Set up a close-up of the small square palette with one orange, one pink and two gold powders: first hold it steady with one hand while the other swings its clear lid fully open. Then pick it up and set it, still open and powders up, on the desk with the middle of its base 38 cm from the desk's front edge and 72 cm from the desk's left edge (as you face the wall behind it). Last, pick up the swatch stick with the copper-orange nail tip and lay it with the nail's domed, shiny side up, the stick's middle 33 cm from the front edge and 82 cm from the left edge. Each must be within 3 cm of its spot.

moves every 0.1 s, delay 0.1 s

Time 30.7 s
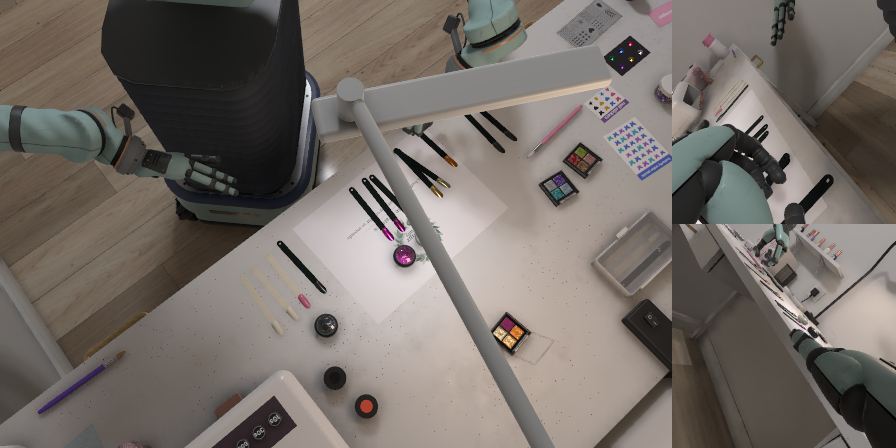C570 R438730349533594491590466475022t547587563i522618585m504626589e331677361 L534718373500600500575500566012t514478590i514444591m505463563e550679458

L494512506500498500500
L498510502
L499507501500499500500
L499505501
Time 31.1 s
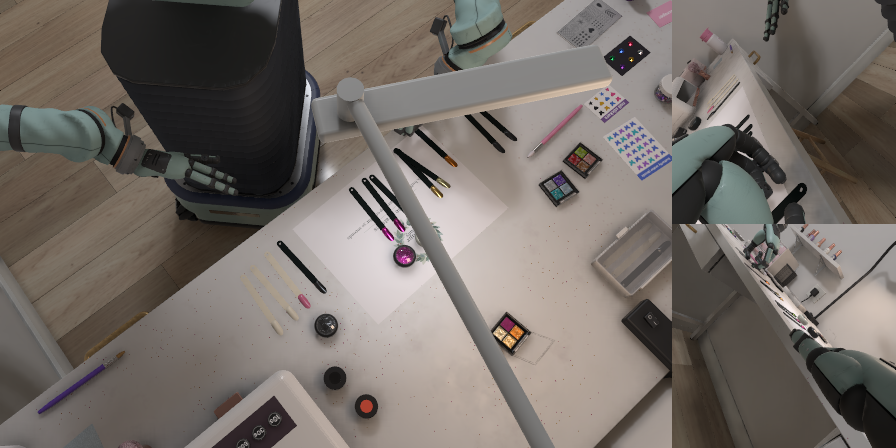C570 R437730349533594491590466475022t547587563i522618585m504626589e331677361 L532724375500600500573500568012t514478590i514444591m505463563e546682462

L499504501
hold
hold
Lt500497500i500502501
Lt500495500i500504501
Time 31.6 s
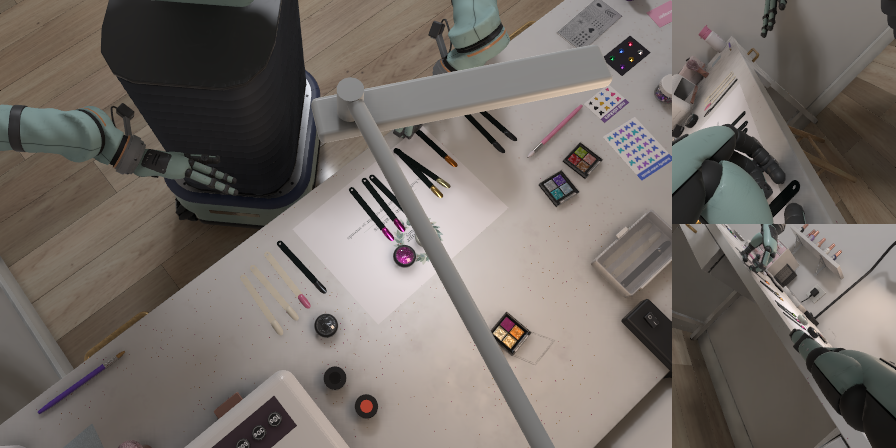C570 R437730349533594491590466475022t547587563i522618585m504626589e331677361 L532725375500600500573500568012t514478590i515444591m505463563e545683462

hold
L500500501i501505500
Li501505500
Lt500499500i500505500
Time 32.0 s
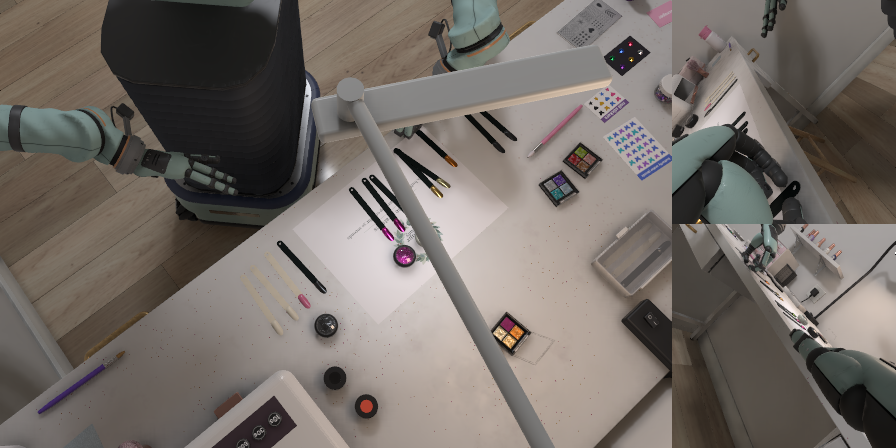C570 R437730349533594491590466475022t547587563i522618585m504626589e331677361 L532725375500600500573500568005t514473591i515448591m505463563e545683462

Lt500498500i500504501
Li500504501
Lt500497500i500504501
Lt500501500i500501500
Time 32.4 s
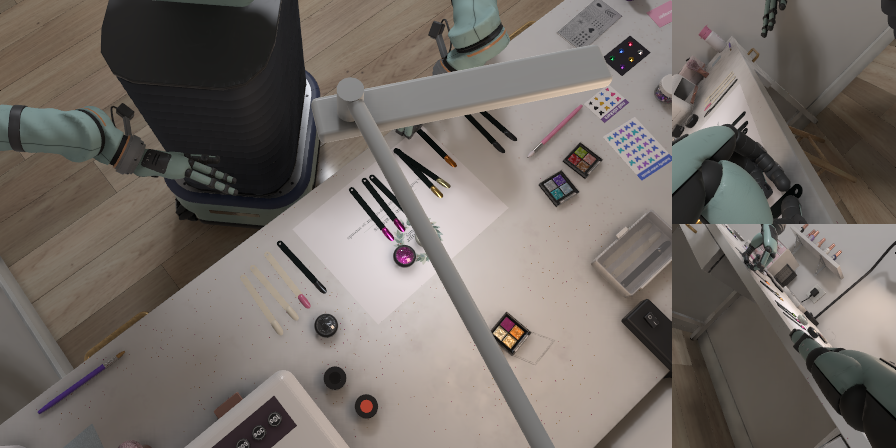C570 R437730350533594491590466475022t547587563i522618585m504626589e331677361 L532725375500600500573500568001t514472591i515453592m505463563e545683462

Lt501498498i501502498m500500499
Lt501497498i501503498m500500497
hold
Lt500496499i500504499m500500497
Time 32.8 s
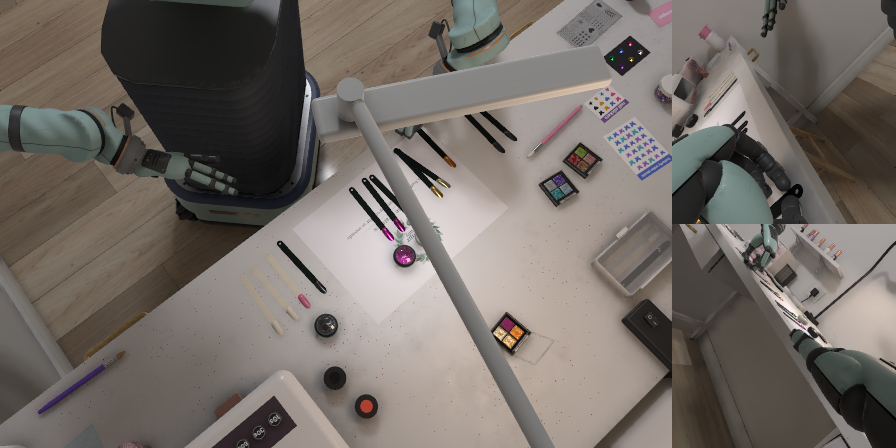C570 R437730349533594491590466475022t547587563i522618585m504626589e331677361 L532725375500600500573500568002t515472590i516453591m505463561e545683462

Lm500500497
hold
hold
L500495501t501496498m500500497
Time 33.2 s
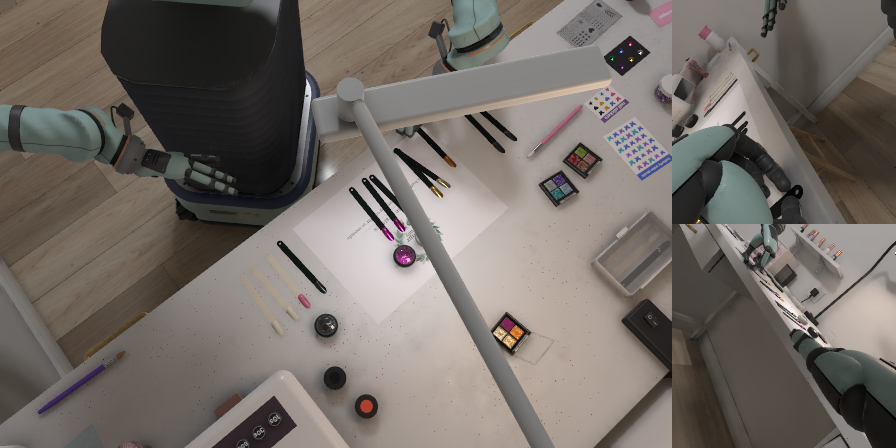C570 R437730350533594491590466475022t547587563i522618585m504626589e331677361 L532725375500600500573500568002t514472591i515453591m505463558e545683462

L500490501
L499487501
L499488501
L499492501
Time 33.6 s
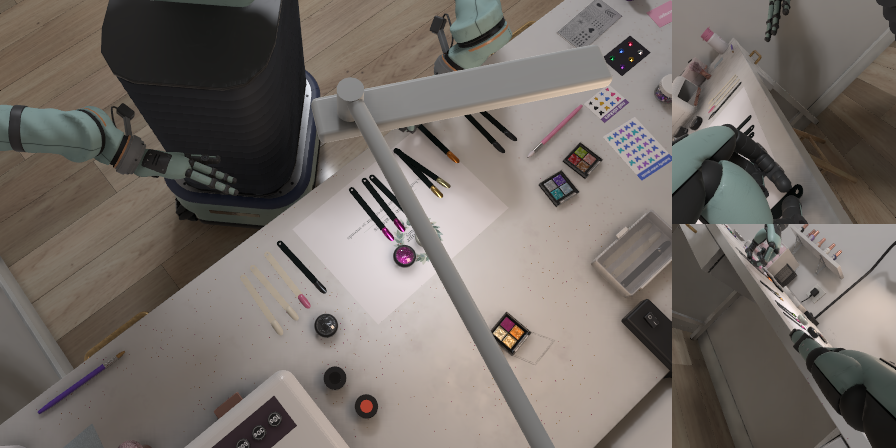C570 R438730349533594491590466475022t547587563i522618585m504626589e331677361 L532722375500600500573500568002t515472591i515453592m505463555e546681462

hold
hold
hold
L500490492e508499489
L499481482e516496479
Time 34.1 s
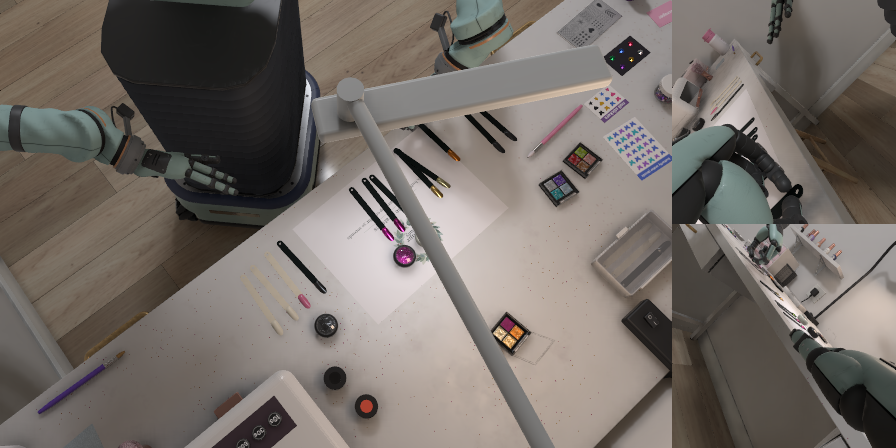C570 R437730349533594491590466475022t547587563i522618585m504626589e331677361 L532721375500600500573500568001t515472591i515453592m505463555e547680462

L499482470
L499486461500501500500
L498488454
L498491450499501500500
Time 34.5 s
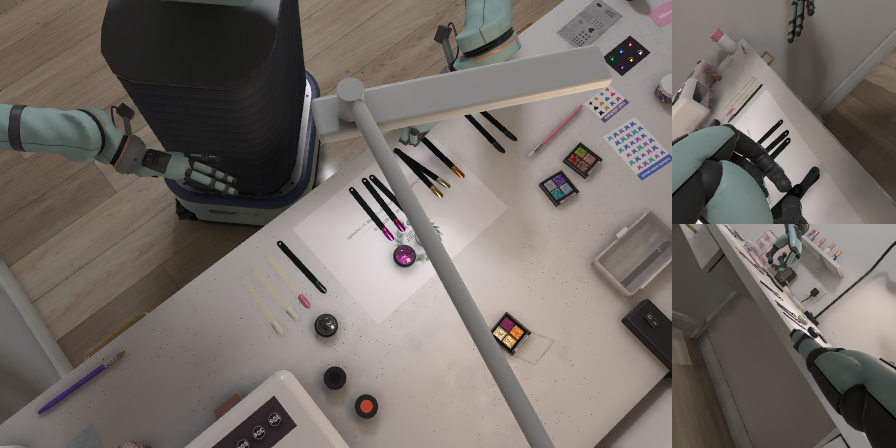C570 R437730349533594491590466475022t547587563i522618585m504626589e331677362 L532714362500600500574500568001t515472591i515453592m505463555e556677448

L498493448499501500500
L498495448499501500500
L498497448499501500500e506494444
L498498447499501500500e502495446
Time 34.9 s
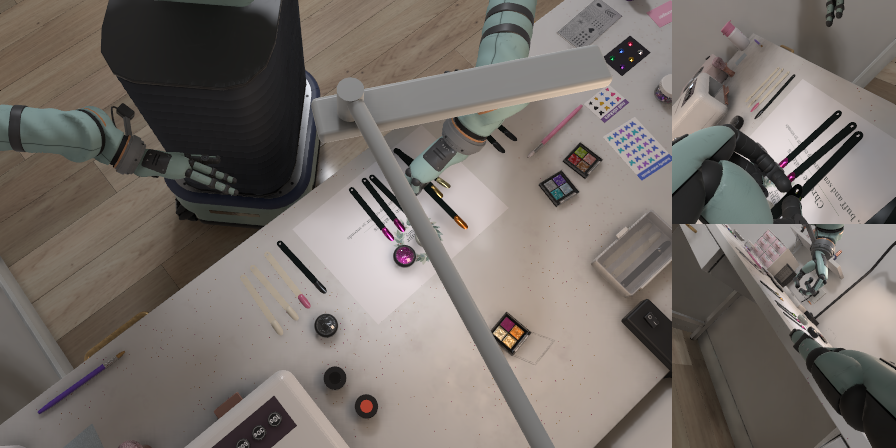C570 R438730349533594491590466475022t547587563i522618585m504626589e331677362 L531712339500600501575500566001t515472591i515453592m505463555e563673424

L498500448499502500500e497498444
L498503448
L498505448
L499507449498501499500
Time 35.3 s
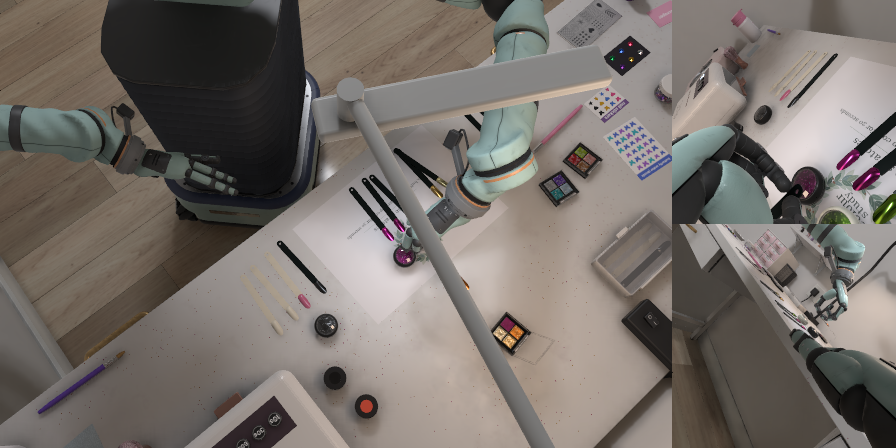C570 R438730349533594491590466475022t547587563i522618585m504626589e331677362 L530713316499600501576500565001t515472591i515453592m505463555e562672400

L498510453
L497512459499501500500
L497515468
L497516477
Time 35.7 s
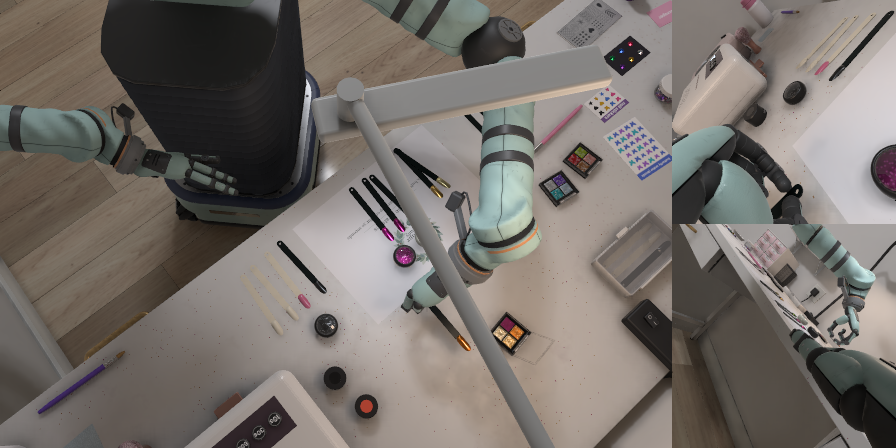C570 R438730349533594491590466475022t547587563i522618585m504626589e331677362 L530717295499600501577500564001t515472591i515453592m505463555e554678380

L497515487
L497512495
L498506499
L499501500
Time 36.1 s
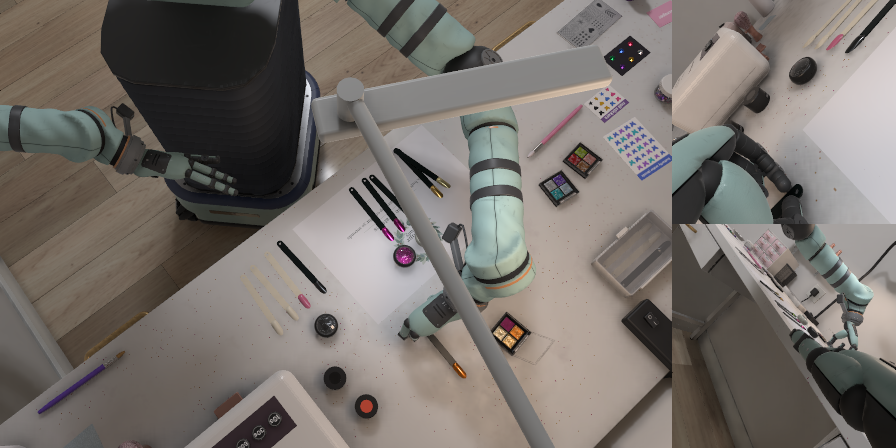C570 R437730349533594491590466475022t547587563i522618585m504626589e331677362 L530724288499600501577500563001t515472591i515453592m505463555e548682373

L499499501
hold
Lt500497499i501503498m500499499
Lt500499500i500501500m500500499
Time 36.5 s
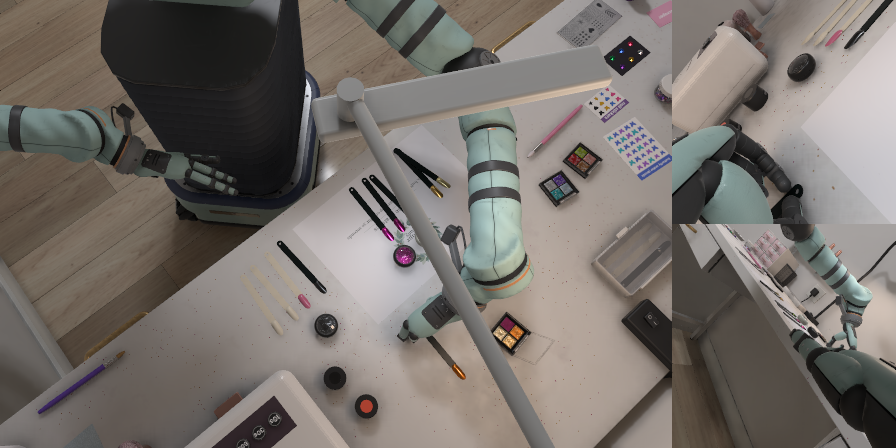C570 R437730349533594491590466475022t547587563i522618585m504626589e331677362 L530725287499600500577500564001t515472591i515453592m505463555e548682373

Lt500501500i500499500m500501500
Lt500502500i500498500m500501501
Lt500503500i500497500m500500501
Lt500506500i499492500m500500503
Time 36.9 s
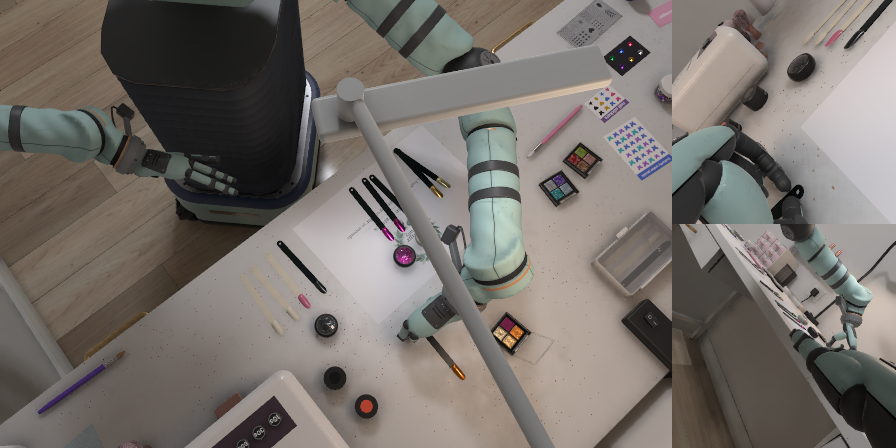C570 R438730349533594491590466475022t547587563i522618585m504626589e331677362 L530725287499600500577500564003t515473591i516452592m505464555e548682373

Lt500504500m500500505
Lm500500505
Lm500500504
Lm500500503
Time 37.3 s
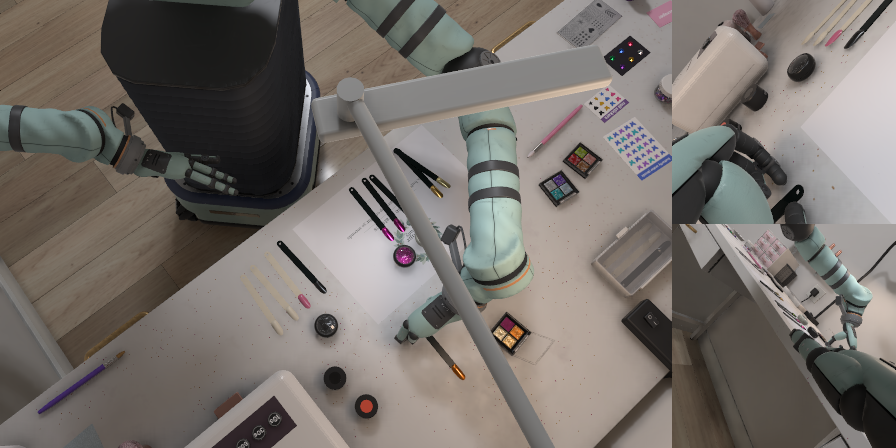C570 R438730349533594491590466475022t547587563i522618585m504626589e331677362 L530725287499600500577500564011t514477591i515445592m505464560e548682373

L499497501t500502500i500497500
L500490501t499508500i499492500
L501483502t498510500i498488500
L502477503t498510500
L505473504t499506500
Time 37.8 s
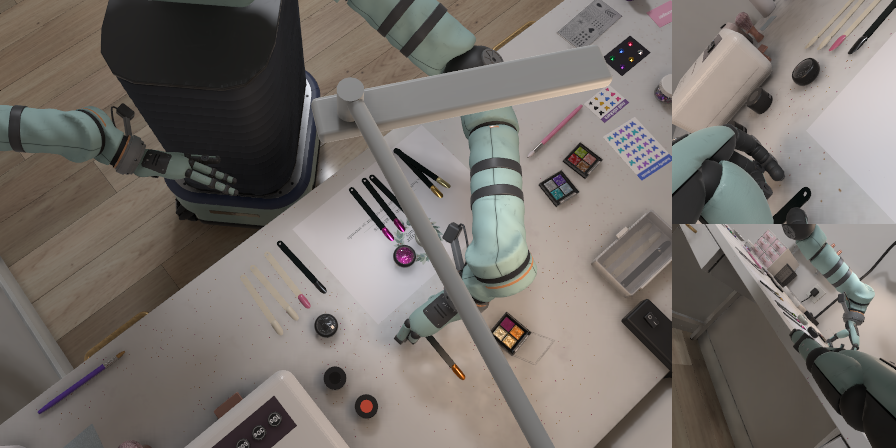C570 R438730349533594491590466475022t547587563i522618585m504626589e331677362 L530722287499600500577500564020t514483591i514438592m505464562e549681373

L511471506
L517470509
L524471512
L527475514
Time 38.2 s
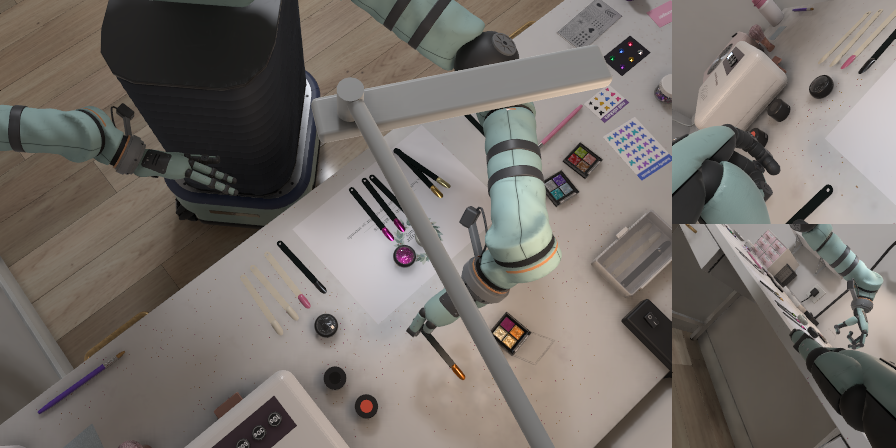C570 R437730349533594491590466475022t547587563i522618585m504626589e331677362 L535710290500600500577500563028t513489591i513432592m505464562e552674375

L517485510
L505495504
L500498501
hold
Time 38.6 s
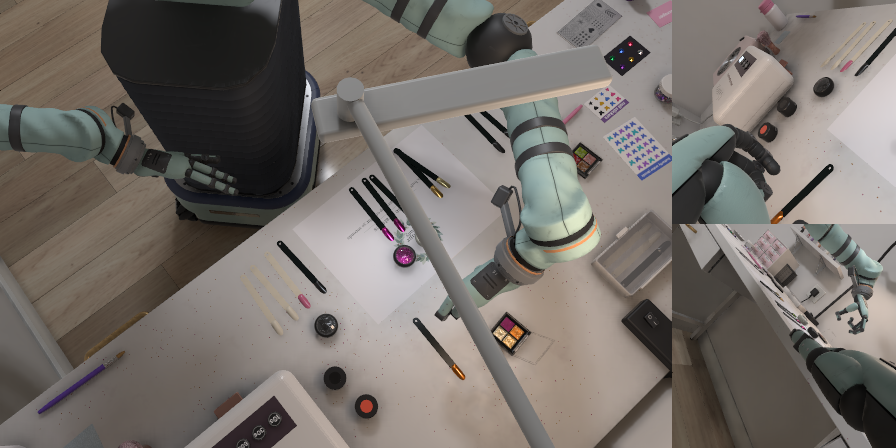C570 R438730350533594491590466475022t547587563i522618585m504626589e331677362 L543704293499600500577501564029t513489591i513432592m505464562e555670377

hold
hold
hold
hold
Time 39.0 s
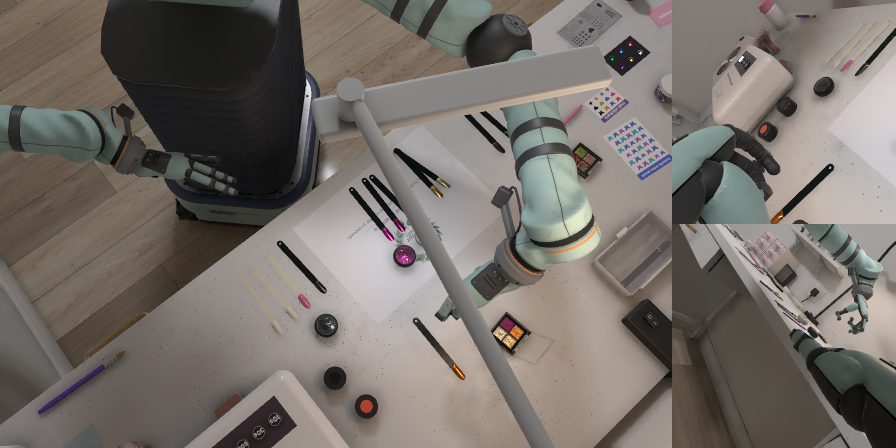C570 R438730349533594491590466475022t547587563i522618585m504626589e331677362 L543704293499600500577500564029t513489591i513432592m505464562e555670377

hold
hold
hold
hold
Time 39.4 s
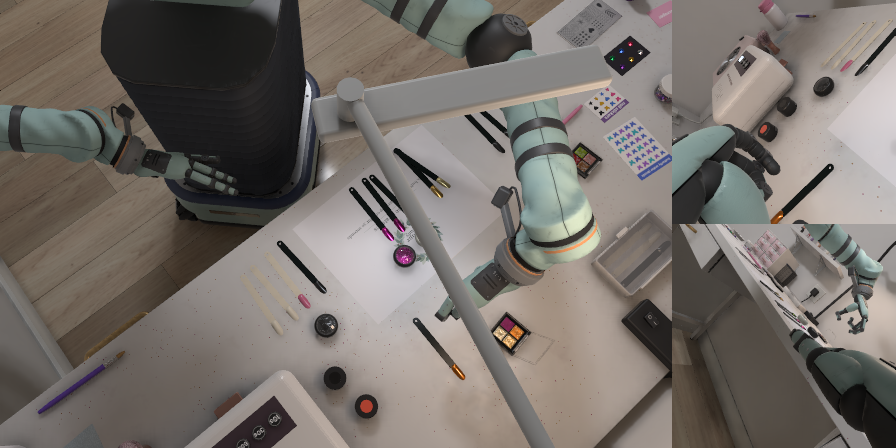C570 R438730349533594491590466475022t547587563i522618585m504626589e331677362 L543704293499600500577500564029t513489591i513432592m505464562e555670377

done
